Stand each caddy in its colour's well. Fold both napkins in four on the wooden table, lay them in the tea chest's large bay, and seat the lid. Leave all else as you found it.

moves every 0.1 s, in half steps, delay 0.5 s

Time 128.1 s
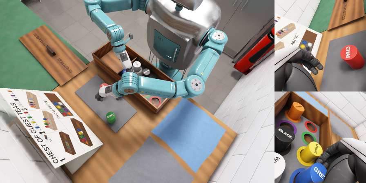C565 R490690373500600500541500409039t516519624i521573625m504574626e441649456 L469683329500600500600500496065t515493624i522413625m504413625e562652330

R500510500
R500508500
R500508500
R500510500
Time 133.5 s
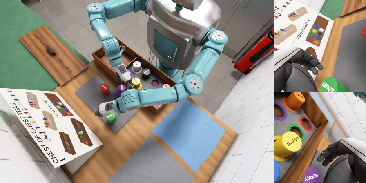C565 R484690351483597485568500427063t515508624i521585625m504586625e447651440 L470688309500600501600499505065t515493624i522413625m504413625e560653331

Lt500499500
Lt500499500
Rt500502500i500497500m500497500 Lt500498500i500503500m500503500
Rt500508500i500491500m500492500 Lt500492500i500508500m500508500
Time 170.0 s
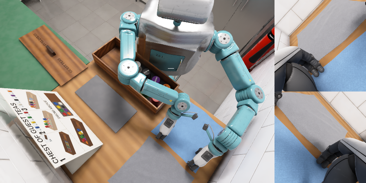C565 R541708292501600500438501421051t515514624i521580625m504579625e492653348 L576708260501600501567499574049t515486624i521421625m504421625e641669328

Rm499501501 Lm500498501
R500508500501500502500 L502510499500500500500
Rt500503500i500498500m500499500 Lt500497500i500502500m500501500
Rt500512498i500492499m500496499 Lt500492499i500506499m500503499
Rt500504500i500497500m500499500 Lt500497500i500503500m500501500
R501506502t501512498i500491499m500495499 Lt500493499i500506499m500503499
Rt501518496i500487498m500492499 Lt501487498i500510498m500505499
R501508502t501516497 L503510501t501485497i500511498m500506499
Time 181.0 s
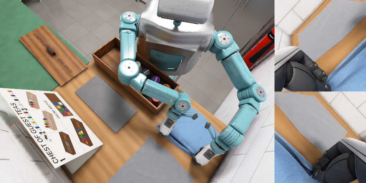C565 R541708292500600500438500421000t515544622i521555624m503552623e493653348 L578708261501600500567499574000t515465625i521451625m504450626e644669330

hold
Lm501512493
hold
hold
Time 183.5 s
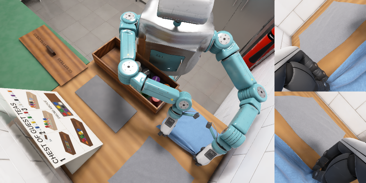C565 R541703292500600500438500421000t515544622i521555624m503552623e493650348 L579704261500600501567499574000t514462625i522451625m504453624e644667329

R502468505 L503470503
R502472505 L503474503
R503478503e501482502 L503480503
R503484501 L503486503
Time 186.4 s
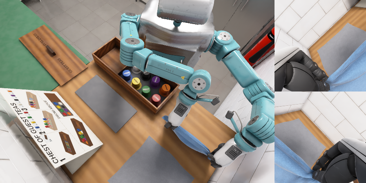C565 R540657291500600500438500421000t515544622i521555624m503552623e497619354 L577661259500600500567500574000t514462625i522451625m504453624e634647322

R493484494 L495486493
R497492497 L498492496
hold
hold
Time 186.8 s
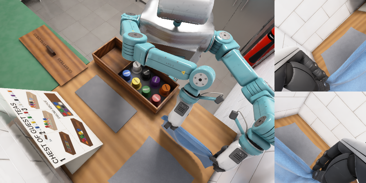C565 R538648288500600500438500421000t515544622i521555624m503552623e500616356 L574652256500600500567500574000t514462625i522451625m504453624e628641321

hold
hold
hold
hold
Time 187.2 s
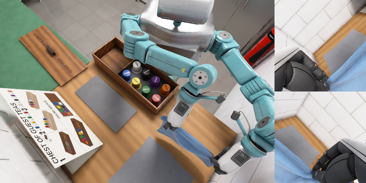C565 R537645287500600500438500421000t515544622i521555624m503552623e501615356 L573649255500600500567500574000t514462625i522451625m504453624e626639321

hold
hold
hold
hold
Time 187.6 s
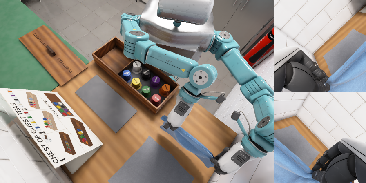C565 R537645287500600500438500421000t515544622i521555624m503552623e501615356 L573649255500600500567500574000t514462625i522451625m504453624e626639321

hold
hold
R504498505 L504498505
R508496509 L508496509500502500500
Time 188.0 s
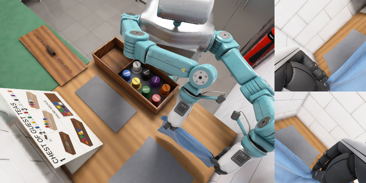C565 R537645287500600500438500421000t515544622i521555624m503552623e501615356 L573649255500600500567500574000t514462625i522451625m504453624e626639321

R515496515 L515496515
R520498520 L519498518e530500509
R521506523e503488507 L520504522e533504510
R521514523e502486505 L521512523
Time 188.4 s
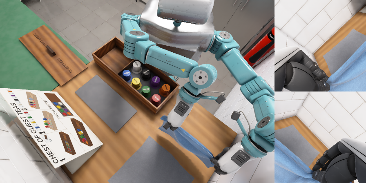C565 R537645287500600500438500422000t515544622i521555624m503552623e501615356 L573649255500600500567500574000t514462625i522451625m504453624e626639321

R519524522e496494502 L520524522
R518532521 L520532520
R517536519 L518534521
R518534521 L518532521
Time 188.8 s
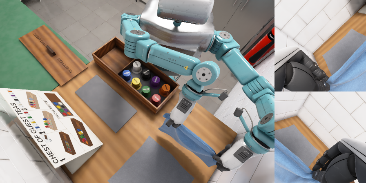C565 R540644291500600500438500422000t515544622i521555624m503552623e501614357 L576649258500600500567500574000t514462625i522451625m504453624e632640322

R519530522 L520530520
R520528522 L520528520
R520528522 L520528522
R519528522 L520528522
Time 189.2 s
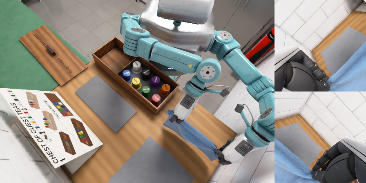C565 R545650295500600500438500421000t515544622i521555624m503552623e500614357 L581654263500600500567500574000t514462625i522451625m504453624e640645325

R519528522 L520528522
R520528522 L520528520
R520528522 L520528520
R519528522e511502500 L519528522
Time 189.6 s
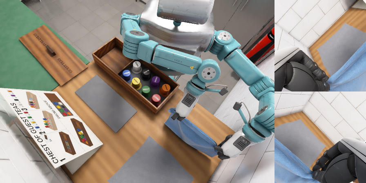C565 R549656300500600500438500421000t515544622i521555624m503552623e501616356 L585661267500600499567500574000t514462625i522451625m504453624e647650328

R519528522 L519528522
R520528522 L520528522
R520530522 L520528522
R519528522 L520528520
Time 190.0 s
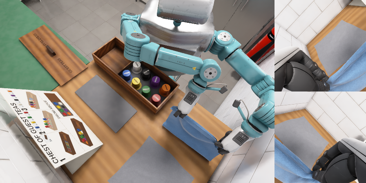C565 R553662305500600500438500421000t515544622i521555624m503552623e502618355 L589667272500600499567500574000t514462625i522451625m504453624e653653332

R519528522 L520528522
R519528522 L520528522
R520528522 L520528522
R520528522 L520528520
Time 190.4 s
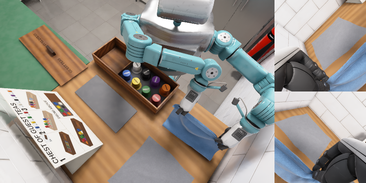C565 R557669309500600500438500421000t515544622i521555624m503552623e504620355 L593673277500600500567500574000t514462625i522451625m504453624e659656337

R519528522 L520528520
R519528522 L520526522
R517524519 L517524519
R513518514 L514520516
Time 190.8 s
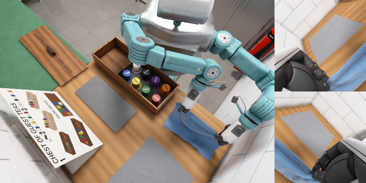C565 R561675314500600500438500421000t515544622i521555624m503552623e507622354 L597679281500600500567500574000t514462625i522451625m504453624e665657343

R509514511 L509514511
R506510508 L508510508
R504506505
hold
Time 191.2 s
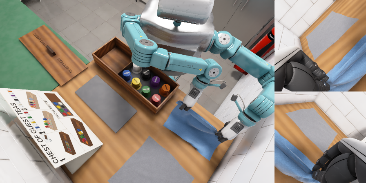C565 R566681319500600500438500421000t515544622i521555624m503552623e510625354 L602684286500600500567500574000t514462625i522451625m504453624e670657350

hold
hold
hold
hold
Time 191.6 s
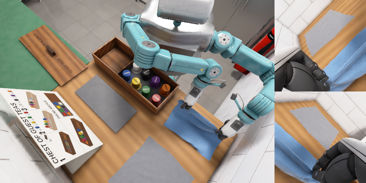C565 R567683321500600500438500421000t515544622i521555624m503552623e512626354 L603687288500600500567500574000t514462625i522451625m504453624e672657352

hold
L500498500
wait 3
R500504500501498502500 L501504502
R497510499501496502500 L503508501
R497516499500494500500 L503514501501498502500
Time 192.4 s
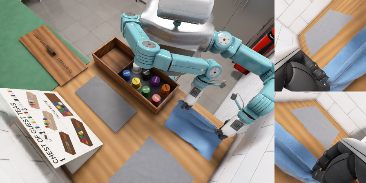C565 R568684321500600500438500421000t515544622i521555624m503552623e512626354 L603687288500600500567500574000t514462625i522451625m504453624e672657352

R497520497500492500500 L503518501
R497524493500492500500e490520491 L503520501500498500500
R496526491500494500500e489528490 L504520498500498500500
R493524488500496500500e489530490 L501522497500498500500
R491522484e490528491 L499520494500498500500
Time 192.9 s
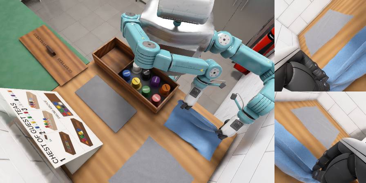C565 R567685321500600500440500420000t515544622i521555624m503552623e511627353 L604688288500600500567500574000t514462625i522451625m504453624e672657353

R490520483500498500500e490528491 L495518489
R489520479e492534491 L494520485
R489520479e492528492 L491520484500498500500
R489520479e491520495 L491518484
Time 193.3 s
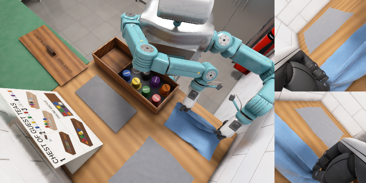C565 R567690319500600500444500417000t515544622i521554624m503552623e509632351 L604692288499600500566500575000t514462625i522451625m504453624e673657354

R489520481e491524495 L493516484
R489520481e491530495 L493516484
R489520481e494524496 L491518484500498500500
R489520481e497516497 L492518486
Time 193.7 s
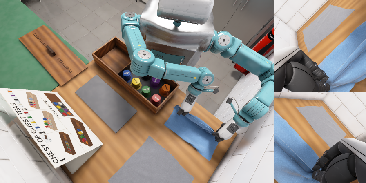C565 R564694315500600501445500417000t515544622i521554624m503552623e507638350 L603697286499600500566500576000t514462625i522451625m504453624e671660352

R490522483e497522497 L492516486
R490522483e497532497 L492516486
R491518484500502500500e495528498 L493514488500498500500
R490514487 L493512490
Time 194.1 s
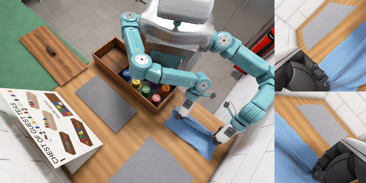C565 R562699311500600500445500417000t515544622i521554624m503552623e505644349 L601700282499600500565500576000t514462625i522451625m504453624e669662349

R493510490498502501500 L497508493
R497506493 L498504495
hold
hold
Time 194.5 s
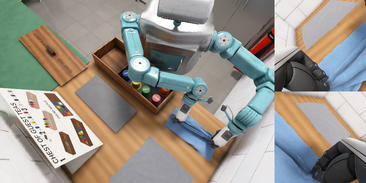C565 R560703307500600500445500417000t515544622i521554624m503552623e504649348 L599704280499600501564500577000t514462625i522451625m504453624e667664347

hold
R501494502 L498496501
R501486502 L499490503
R500478504 L502480504
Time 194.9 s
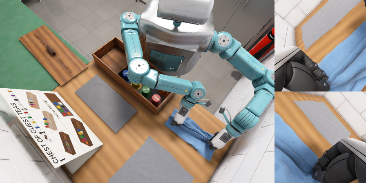C565 R559705305499600500444500417000t515544622i521554624m503552623e504650348 L599705278499600501564500577000t514462625i522451625m504453624e666665346

R502470505 L502474505499500498500
R505466507 L503472507e505482502
R507464510502498499500 L504472509
R508466514 L507472512500502500500
R509470516500498500500 L508476514
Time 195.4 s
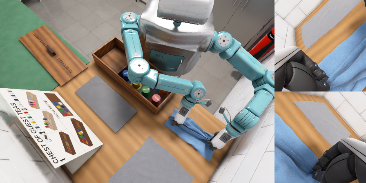C565 R559703305499600500444500417000t515544622i521554624m503552623e504649348 L598704278499600501564500577000t514462625i522451625m504453624e666664346

R509474516500496500500 L507478512
R510476517e502474504 L508482514
R513482519500496500500e504470505 L509488516
R513488520500496500500e506474504 L513490519500502500500
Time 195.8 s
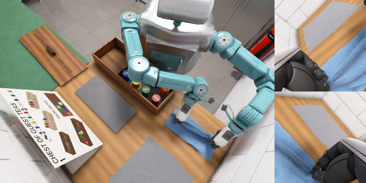C565 R560696307500600500444500417000t515544622i521554624m503552623e504645349 L599698280500600500564500577000t514462625i522451625m504453624e668661347

R514492522500494500500 L515492520
R518492525500492500500 L516494521500502500500
R521492528500490500500 L519494524500502500500
R522494530500488500500e504482505 L519494524
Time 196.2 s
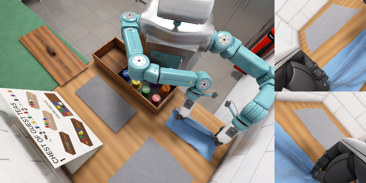C565 R562690311500600500446500416000t515544622i521554624m503552623e505640349 L601694283500600500564500577000t514462625i522451625m504453624e670659349

R520496531500488500500e510472507 L517498523
R519498529502490499500e507480506 L517502523
R520502526502490499500 L518504521
R519508524500492500500 L517508519
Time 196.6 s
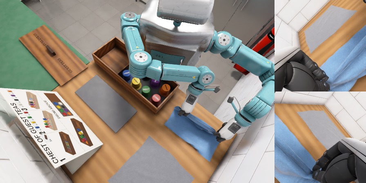C565 R566689316500600500450500413000t515544622i521554624m503552623e506638350 L604692287500600500565500576000t514462625i522451625m504453624e673657354

R518514525500492500500 L517512519
R517518523500492500500i498478489 L517514519
R515518520500494500500 L514514516
R512516517500496500500t505531482 L510514513
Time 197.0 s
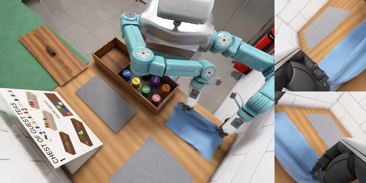C565 R570688322500600500458501409000t515544622i521554624m503552623e508634351 L608692293500600500566500575000t514462625i522451625m504453624e677654360

R507514512500496500500 L508512509
R506510508 L507508506
Rt505532482m502490495 L503504503
hold
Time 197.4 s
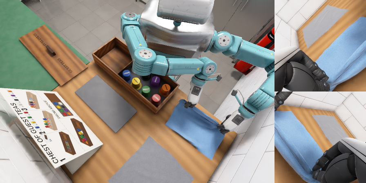C565 R574691327500600500463500407000t515544622i522554624m503552623e511636351 L612694297500600500566500575000t514462625i522451625m504453624e679651365

R500500500
Ri497478488
hold
hold
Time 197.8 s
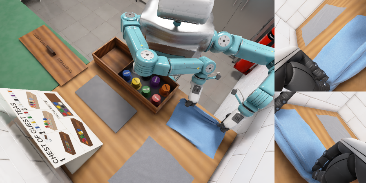C565 R576694329500600500465500406000t515544622i522554624m503552624e512637351 L613696298500600500566500575000t514462625i522451625m504453624e680650367

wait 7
R500504500 L500504500
R499510498 L502508499
R498516496 L502514499
R497518493501498502500 L504516498
R495516489 L503514497500498500500
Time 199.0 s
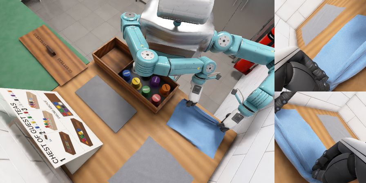C565 R576694329500600500465500406000t516545622i522554625m506553624e512637351 L613697298500600500566500575000t514462625i522451625m504453624e680650367

R494512485500500500500 L501510493
R491510484500502500500e491520495 L497506488500496500500
R487508481500504500500e489524494 L494504485
R486506478500506500500 L489504481500498500500
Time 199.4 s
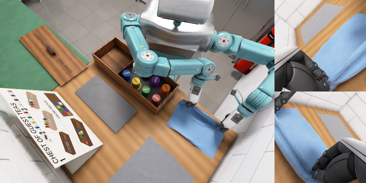C565 R576696328500600500465500406000t516545622i522554625m506553624e512639351 L613699298500600500566500575000t514462625i522451625m504453624e680650368

R484504474500506500500 L486504478500496500500
R485506476500506500500 L486504478
R483506477500508500500 L487504481
R484508479500508500500 L490504483500498500500
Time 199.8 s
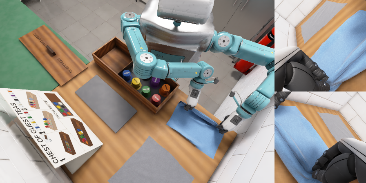C565 R574699325500600501464500407000t516545622i522554625m506553624e510642350 L613701296500600500564500577000t514462625i522451625m504453624e679652366

R487508480500506500500 L490506483
R487510480500506500500 L490508483
R487512480498506501500e495516498 L489508485499498498500
R487512480498506501500e495522498 L489508485
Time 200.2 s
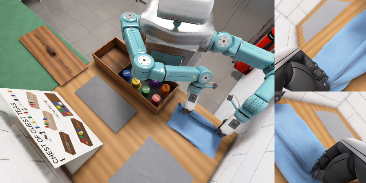C565 R571700320500600501459501409000t516545622i522554625m506553624e508644349 L610702292500600500563500578000t514462625i522451625m504453624e677655361

R487512481500508500500e497522499 L489508485
R489512485 L492508486
R491510489500506500500 L493508490
R493506490 L494506492
